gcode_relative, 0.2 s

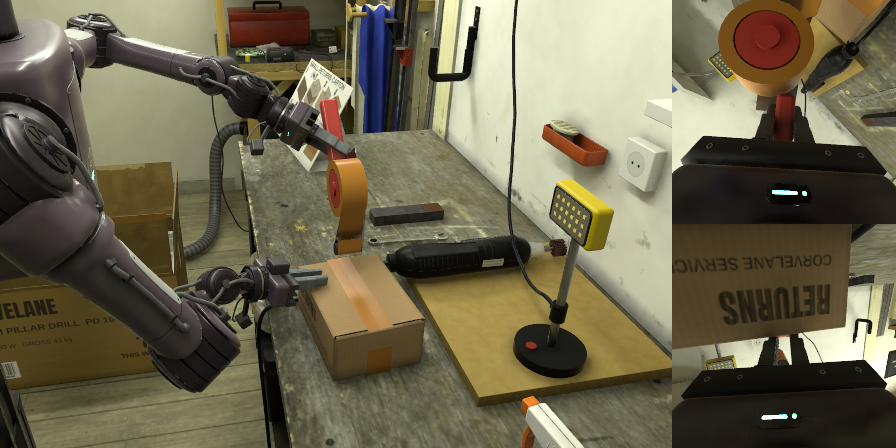R 497 113 116, 97 15 -21, -16 99 0, 15. L 576 204 338, 76 -45 -47, 3 75 -66, 22. Base. Camera 191 -799 765, 31 82 -48, 94 -34 1

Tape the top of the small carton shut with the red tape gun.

T2 G91 G1 X-3.2 Y-43.7 Z0.4 A1.2 B0.0 C0.0 S0.7
